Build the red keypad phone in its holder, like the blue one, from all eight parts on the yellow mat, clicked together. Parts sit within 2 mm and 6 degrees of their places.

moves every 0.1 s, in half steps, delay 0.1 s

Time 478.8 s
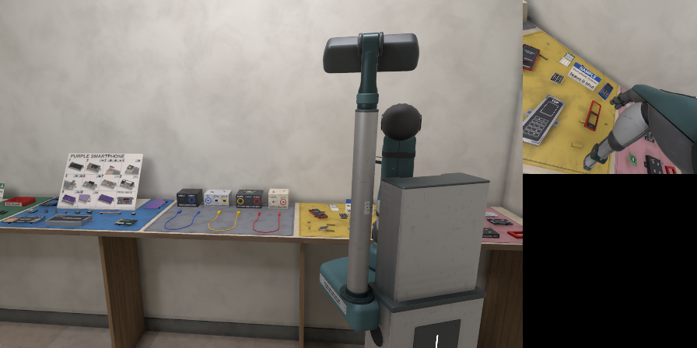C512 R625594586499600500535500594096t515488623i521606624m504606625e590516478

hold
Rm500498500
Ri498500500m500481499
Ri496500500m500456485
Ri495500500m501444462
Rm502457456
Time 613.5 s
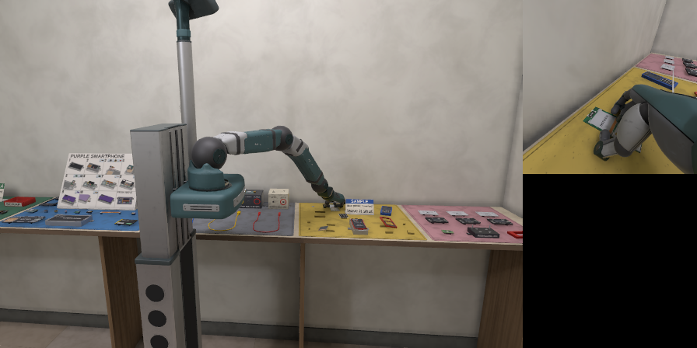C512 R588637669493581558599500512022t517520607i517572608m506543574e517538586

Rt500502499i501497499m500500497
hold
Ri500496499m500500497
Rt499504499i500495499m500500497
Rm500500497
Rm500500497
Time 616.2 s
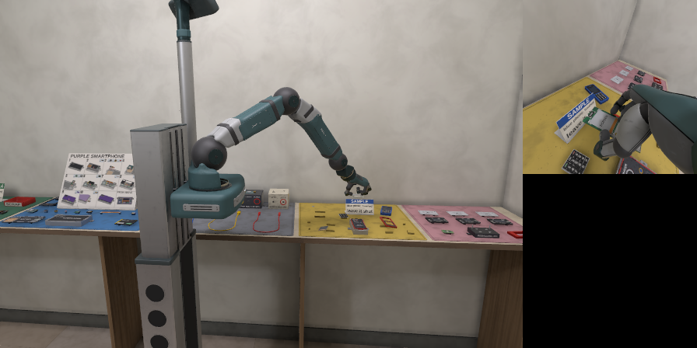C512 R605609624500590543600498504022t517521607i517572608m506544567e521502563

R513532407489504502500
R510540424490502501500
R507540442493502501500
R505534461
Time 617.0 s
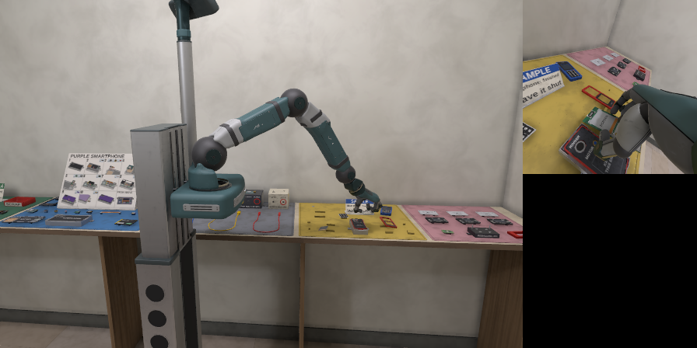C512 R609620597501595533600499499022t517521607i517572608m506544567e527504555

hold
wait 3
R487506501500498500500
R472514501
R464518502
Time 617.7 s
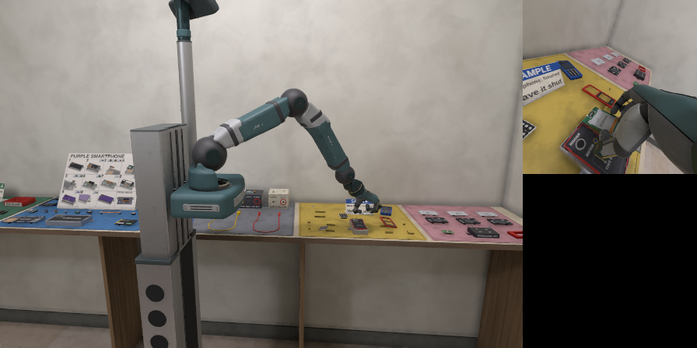C512 R607621597501595532600499500022t517521607i517572608m506544567e527504555

R467518503501498499500
R473518500
R479520500500498500500
R487520501
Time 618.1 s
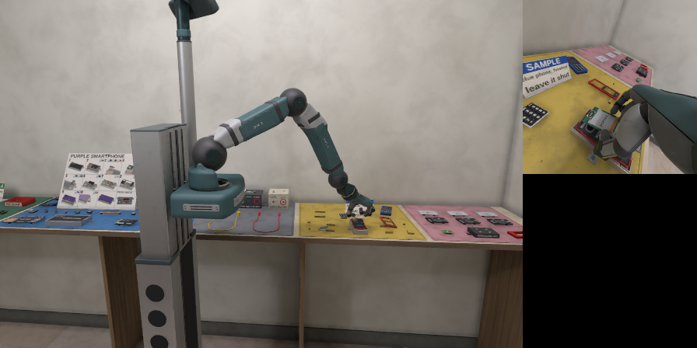C512 R601625597501594533600499501022t517521607i517572608m506544567e526504556

R494522500
R499520499
R501516499
R501510499
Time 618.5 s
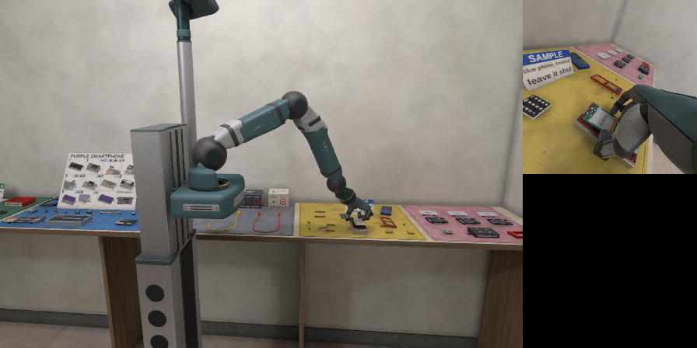C512 R600629597501594533600499501022t517521607i517572608m506544567e527506557

R500508500
hold
R500502500
hold
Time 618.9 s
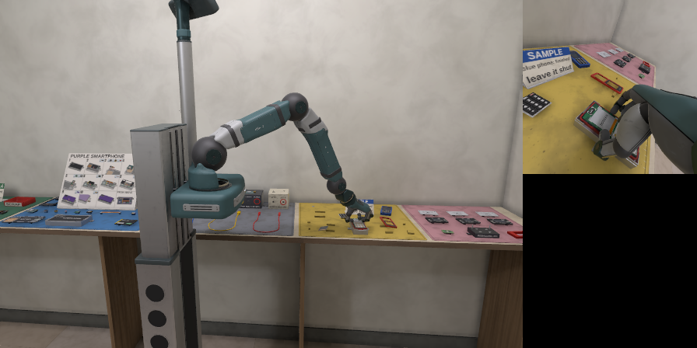C512 R600630597501594533600499501022t517521607i517572608m506544567e528508557

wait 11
Rt500501500i500498499
Rt500501500i500499500
Rt500498500i500502500
Rt498496500i499504500
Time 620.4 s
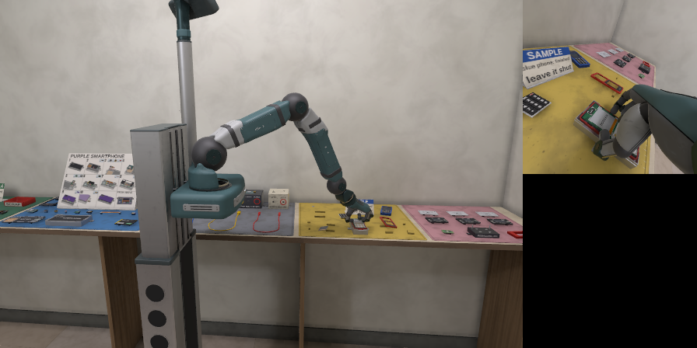C512 R600630597501594533600499501022t517521607i517572608m506544567e528508557

Rt499495500i499506500
Rt499498500m500499503
Ri500502499m500499505
Rm500500505
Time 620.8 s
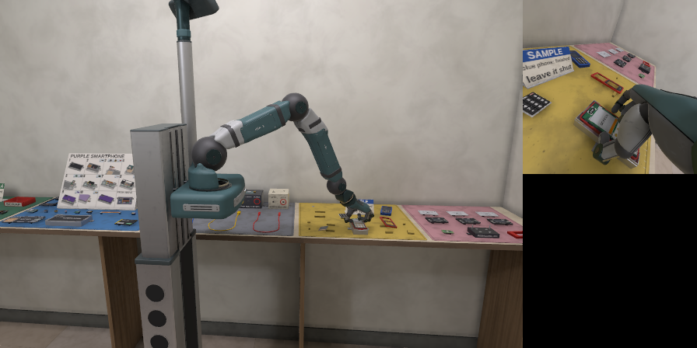C512 R600631597501594533600499501029t516516607i516577608m506544568e528508557

R500496500m500500504
R501488499
R501480499
R507472499
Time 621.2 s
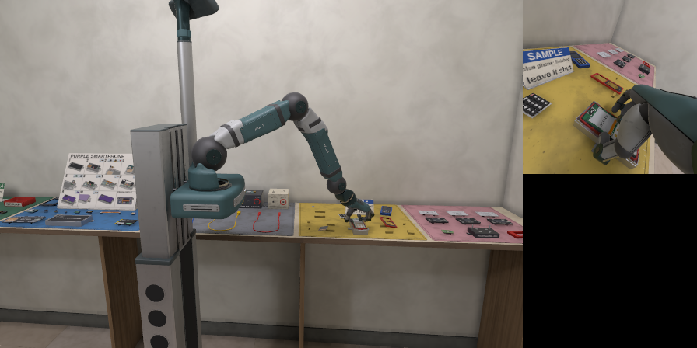C512 R600629597501594533600499501028t516517607i516577607m506543574e528507557

R511468501
R516470499499500499500
R513480499
hold
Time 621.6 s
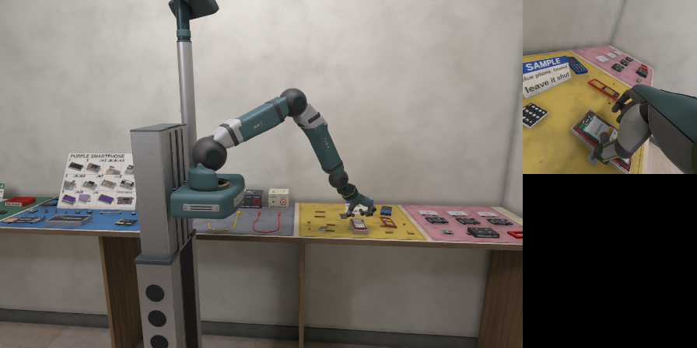C512 R602624597501594533600499501028t516517607i516577607m506543574e526504556

hold
R500498500
hold
hold
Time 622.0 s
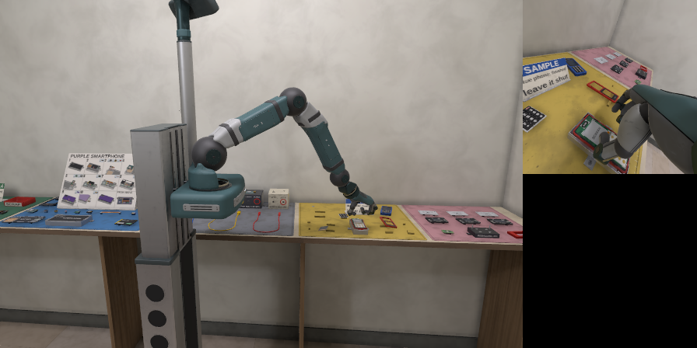C512 R603622597501595532600498501028t516517607i516577607m506543574e526503555

hold
hold
R499504499494494500500t502510499i501491500
R497506497490488498500t502513499i501488500
R494508497485484498500i501488500
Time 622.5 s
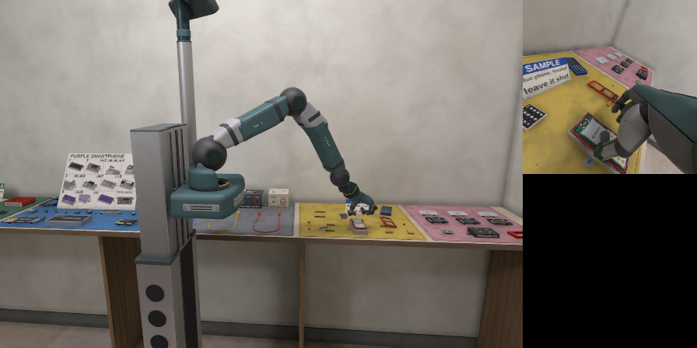C512 R603623597501595531600498503026t516518607i516576607m506543574e526503555

R493510495482480498500i501488500
R493512495479476497500t500502500i501495500
R493512495478474496500t500503500i501495500
R492512497479474495500t500506500i501497500
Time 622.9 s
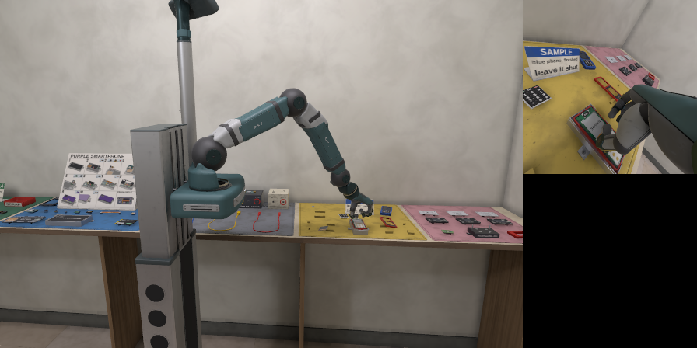C512 R601625595499598517598498519007t518530606i518561608m506543574e526504556

R492510497480476496500t500498500i501496499
R493510495485478498500t501507496i502488494m500500498
R494508497486482499500t500502500i499499500m500500501
R496506498490486498500t500502501m500500501
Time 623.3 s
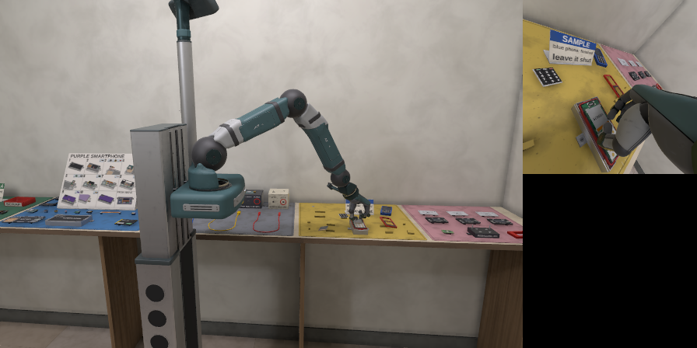C512 R600627594500600504593499536000t518534605i520553605m506543573e526505556

R497504500493492498500t500499501i499503502m500500501
R499502499497496500500t501508496i502492496m500500498
Rt500501501i500501501m500501500
Rt500500501m500500501
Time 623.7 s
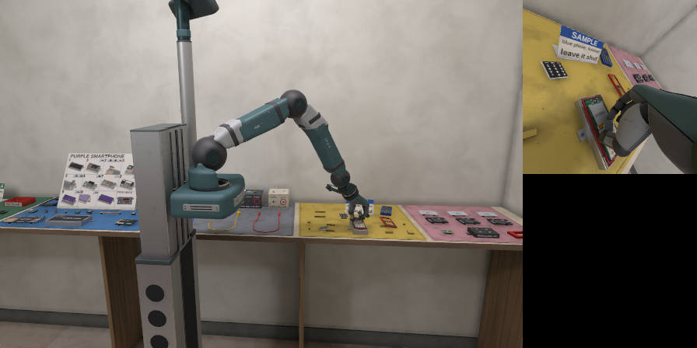C512 R600628594500600500591500541000t518539604i520552605m506543573e527505557

Rm500500501
Rt500503501i500496501
R499506499i500495500
R499512499t499505500i500495499
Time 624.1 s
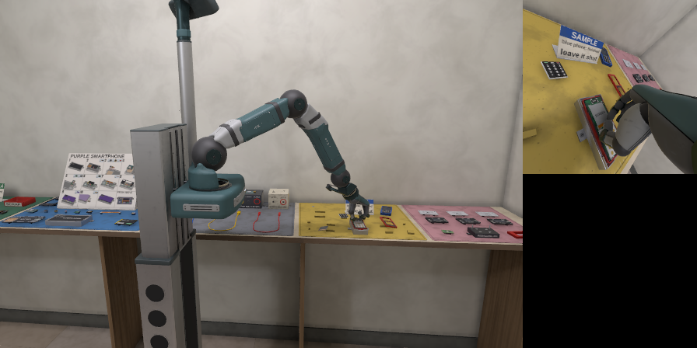C512 R600628594500600500591500541000t518538606i519555608m506543574e527505557

R500514500t500500499i500499499
R500512500t500506496i501493496m500500499
R500510500t501503498i501496498m500500497
R500510500t500505497i501494497m500500497
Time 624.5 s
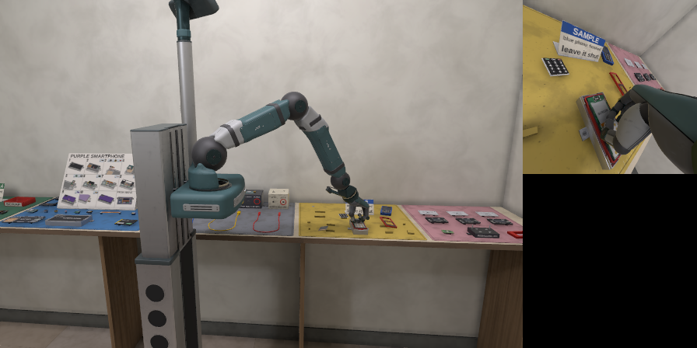C512 R600631594500600500591500541000t518541606i519552607m506543573e527507557

R499512499t500501500i500499500m500500497
R499516499t501505497i501495498m500500497
R497524497t502515491i503487492m500500497
R499532496t504523483i505480484m500500497
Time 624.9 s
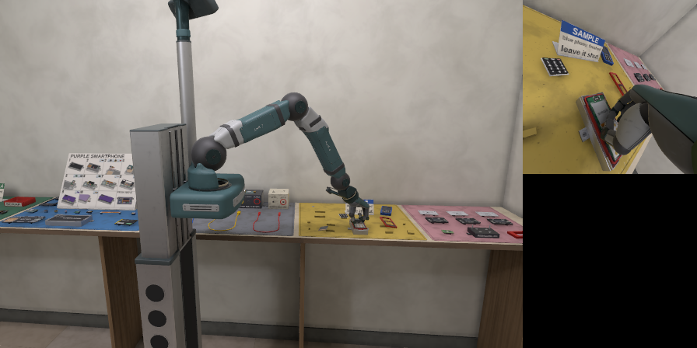C512 R600631594501600501591499541000t518540605i520551606m506543570e528508557

R497542494t504524483i505479484m500500497
R497550494m500500497
R496560493m500500497
R498568491
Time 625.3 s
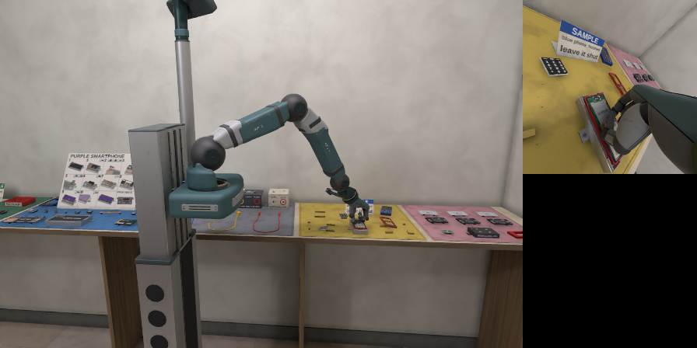C512 R600631594503600502591497540000t518541604i520551605m507544566e528509557

Rm500501498
R495568491
Rt504524485i505480486
R495566491m500501499
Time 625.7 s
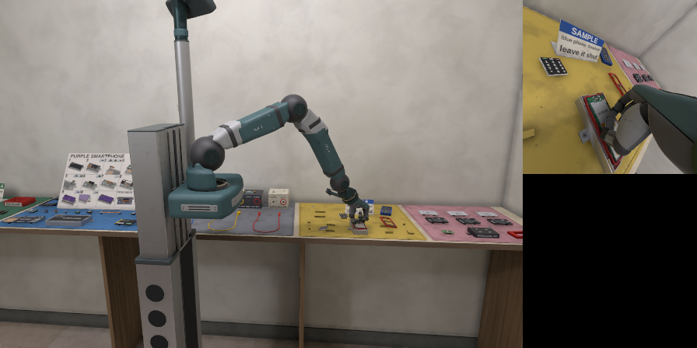C512 R601632594503600502591496540000t518540603i520551604m507544564e528510558

R495554491
R495540494
R495522494
R497504494496498504500
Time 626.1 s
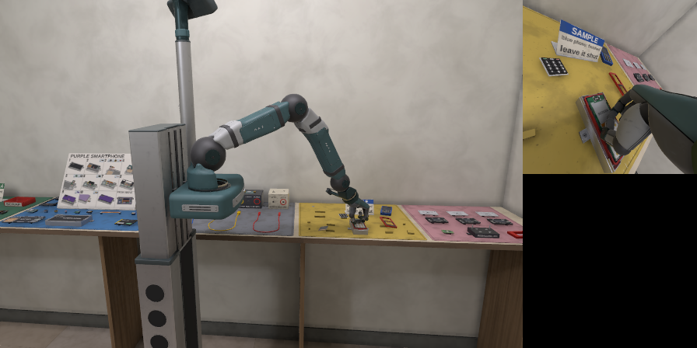C512 R600632594502600502592498540000t518541604i520551605m507545563e528509557

R507482493i505479485
R520462487496500501500t504523482i505479483
R532454482t504524481i505478482
R533464483499500499500t505524481
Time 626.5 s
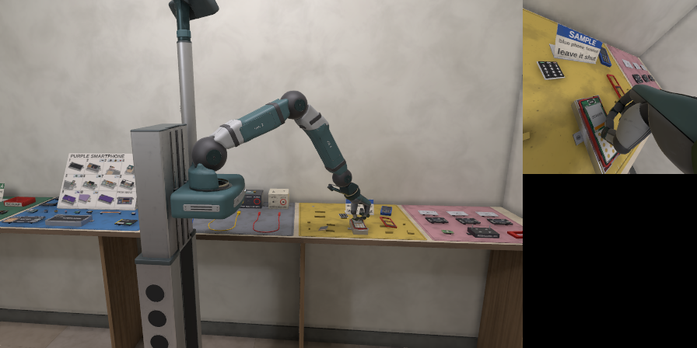C512 R602626593500600499591500541000t518542606i519551607m507545563e527506556

R522484488499500499500
hold
R500500497t504523482i505479483
Rt504522482i505480483
